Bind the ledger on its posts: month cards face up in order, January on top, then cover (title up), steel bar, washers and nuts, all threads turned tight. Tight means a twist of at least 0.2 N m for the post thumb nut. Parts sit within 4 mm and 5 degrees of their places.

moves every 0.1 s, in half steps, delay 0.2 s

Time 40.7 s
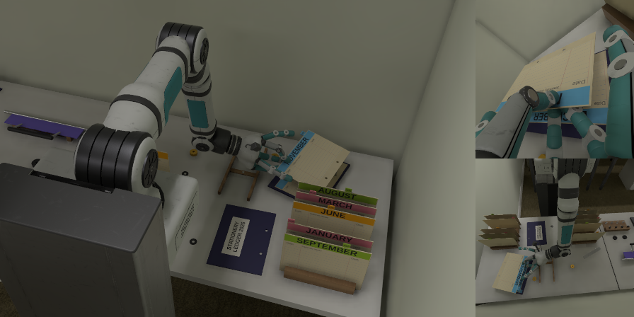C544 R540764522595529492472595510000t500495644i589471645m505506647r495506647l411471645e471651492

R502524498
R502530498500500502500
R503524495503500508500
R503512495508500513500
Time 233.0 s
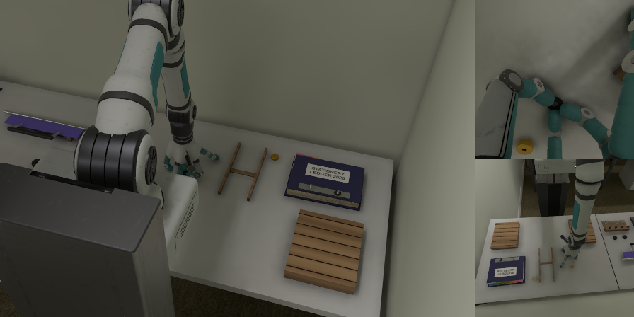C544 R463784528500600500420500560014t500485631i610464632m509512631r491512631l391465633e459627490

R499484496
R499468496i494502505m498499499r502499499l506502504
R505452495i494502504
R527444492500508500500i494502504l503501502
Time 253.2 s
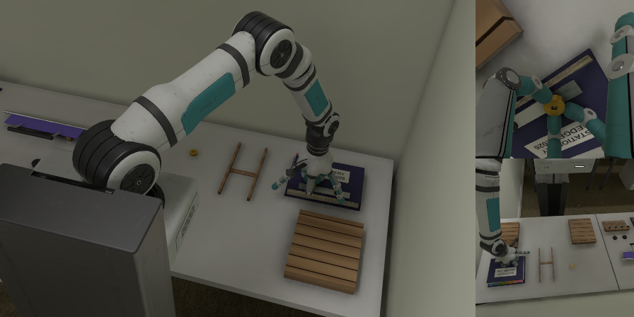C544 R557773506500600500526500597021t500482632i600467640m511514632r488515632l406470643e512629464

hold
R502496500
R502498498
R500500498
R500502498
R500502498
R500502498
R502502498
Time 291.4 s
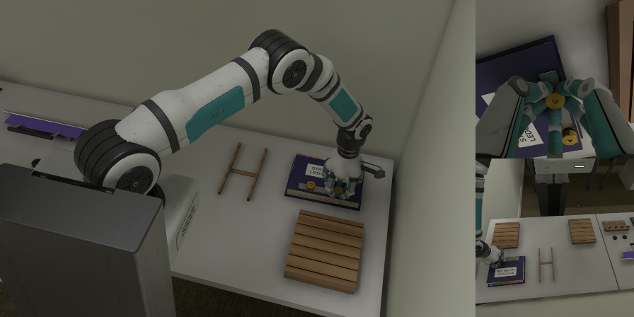C544 R577770501500600500401499511021t500482646i517494647m511515647r489515647l483495647e519635458

R498496500500602500500
R500496500500602500500
R500496500500602500500
R498496500500602500500t500508496l513503493
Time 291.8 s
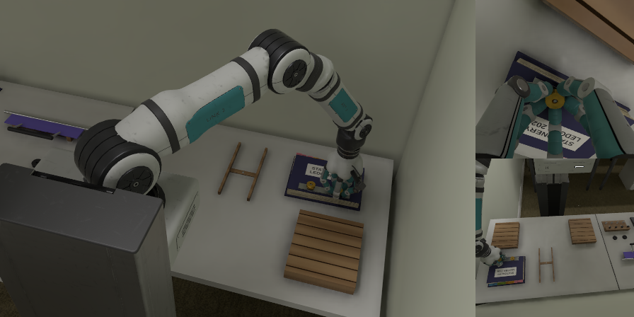C544 R577770501500600501437499577021t500482646i517494647m511515647r489515646l483495647e519635458

R498496500500602500500
R500496500500602500500
R500496498500602500500
R500496498500602500500
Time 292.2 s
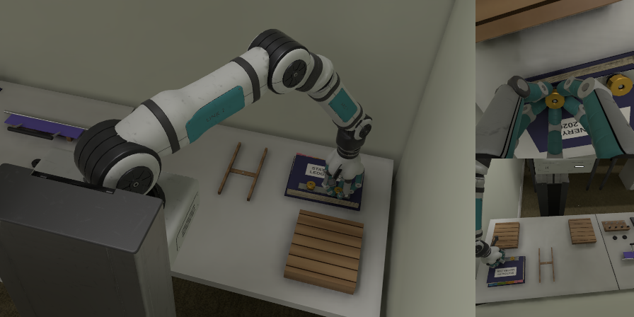C544 R577770501500600500509500600021t500482646i518494647m511515646r489515646l483494647e519635458

R500496500500602500500
R500496500500602500500
R500496500500602500500
R500496500500602500500
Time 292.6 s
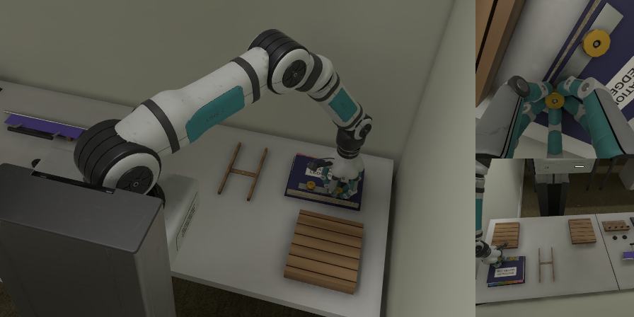C544 R577770501500600500576500565021t500482646i518494647m511514646r489515646l483494647e519635458

R500496498500602500500i487505493m491491494r506490494
R500496498502602500500
R500496500502602500500
R500496500500602500500
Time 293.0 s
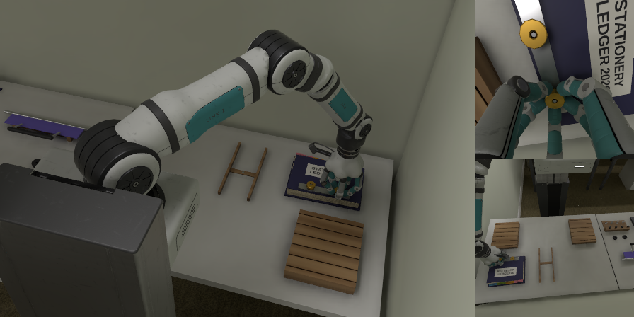C544 R577770501500600500600500493021t500482646i518495647m511515646r489515646l483493647e519635458

R500496498500602500500
R498496498500602500500
R500496498500602500500
R500496498500602500500
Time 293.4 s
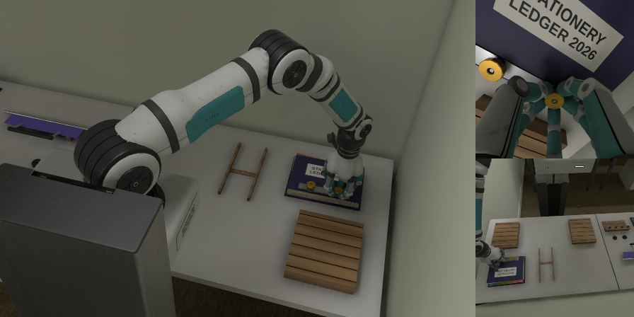C544 R577770501500600500566501425021t500482646i517495647m510515646r488514646l483493647e519635458

R498496498500602500500i487504493r508491494l513506493
R498496500500602500500
R500496500500602500500t500505498i493502497m496495497r505495497l507503497
R500496498500602500500t500501500i499500500m499499500r500499500l501500500
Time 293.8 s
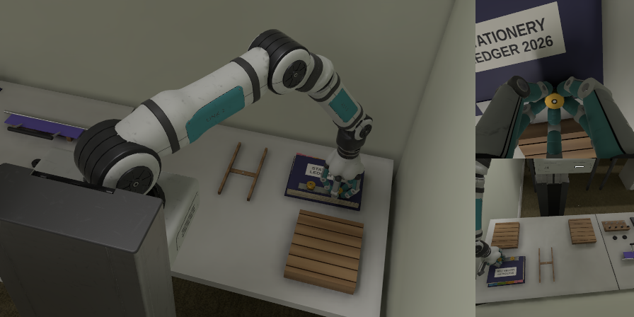C544 R577770501499600500495500400021t500482646i517495647m510515647r489515646l483494647e519635458

R498496498500582500500t500499500i501500500m500500499r499500500l500499500
R498494498500508500500t500499500m500500499
R498494498500434498500t500499499i501500499m500501499r499500499l500499499
R498496498500404498500t500499499l499499499
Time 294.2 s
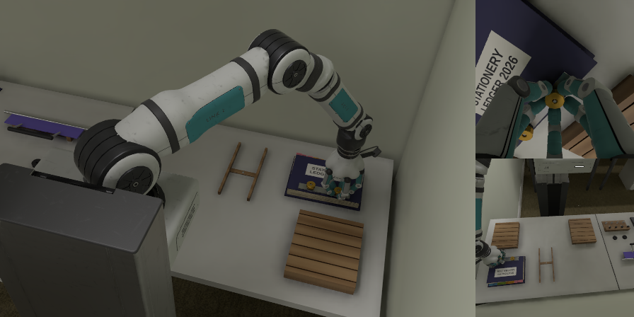C544 R577770501499600501450500413024t500480647i519495647m511516647r487516647l481493648e519635458

R498496498500398500500t500496500i504499500m502503500r498503499l496499499
R498498498500398500500
R498498498500398500500t500498500i503499500m502502500
R498498498500398500500t500499500i502499500r500501500l498500500
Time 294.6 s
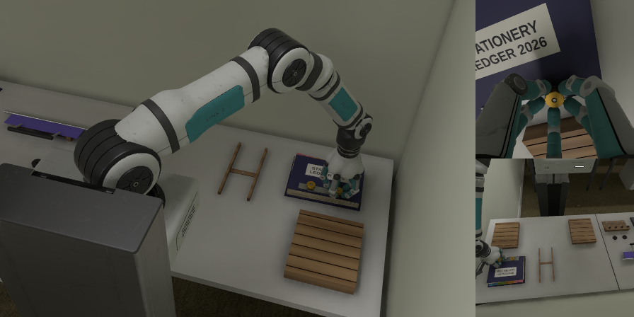C544 R577770501500600500523500403029t500477647i521494647m512518646r486518646l479492647e519634458

R498498500500398500500i501499500m501500500l499501500
R498498498500398500500
R498498498500398500500l500501500
R500498498500398500500r500501501
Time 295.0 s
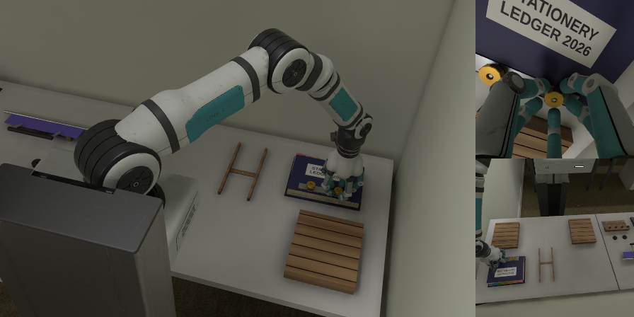C544 R577770501500600500585500447031t500476647i523493647m513519646r485519646l477492647e519635458

R500498498500398500500
R498498498500398500500
R498496498502400500500
R498496500502400500500
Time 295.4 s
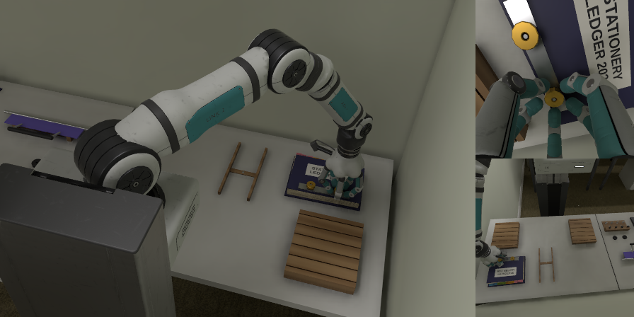C544 R577770501500600500598500522032t500476647i523493647m514519646r485520647l477492647e519635458

R498498498500398500500
R498498498500398500500
R498498498500398498500
R498498498500398498500
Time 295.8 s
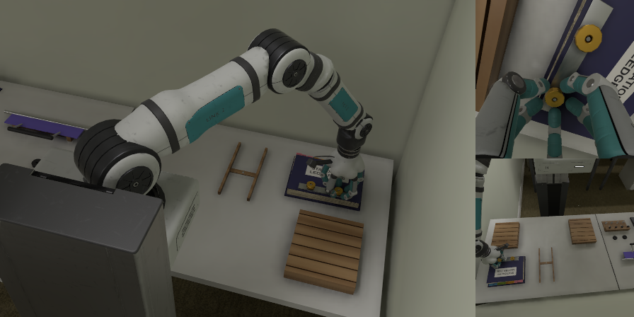C544 R577770501499600500555500584032t500476647i523493647m514519646r485520647l477492647e519635458

R498498500500398500500
R500498500500398500500
R498498498500398500500
R498496498500398500500
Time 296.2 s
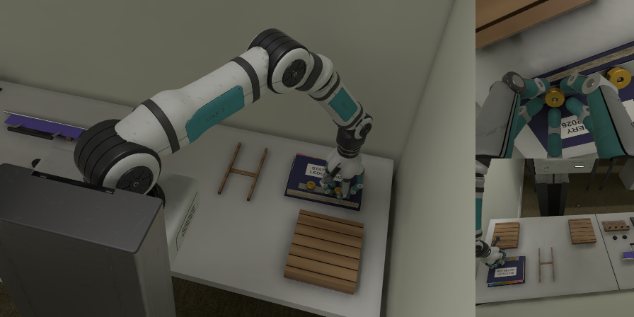C544 R577770501500600500480500598032t500476647i523493647m514519646r485520647l477492647e519635458

R498496498500398500500
R498498498502398500500
R498500498502398500500
R500500498500398498500
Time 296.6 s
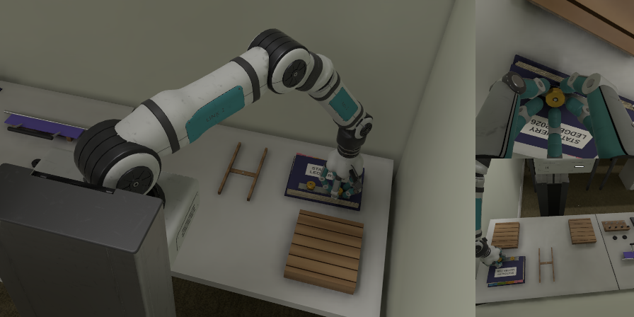C544 R577770501499600500417499556032t500476647i523493647m514519646r485520647l477492647e519635458

R498500498500398498500t500503500i496501500m498497500r503497500l503501500
R498498498500398500500t500505500i495501500m497496500r504495500l505502500
R498496498500412500500t500505500i495501500
R498498498500450500500t500505500i494502500m497496500r504495500l505502500
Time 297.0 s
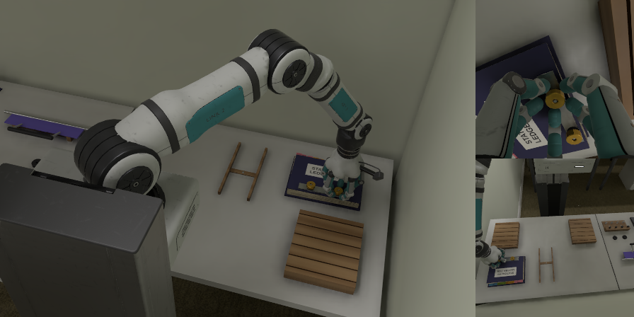C544 R577770501500600500402500482027t500479647i521493647m512517647r487518647l479493647e519635458

Rt500501500i495502500m501500500r501499499l505502500
Rt500501499i498501499m499498499r502497498l502501499
Rt500505497i493502496m496494496r505493495l506502496
R498498498500514500500t500508496i489503493m493489494r508490494l510503494
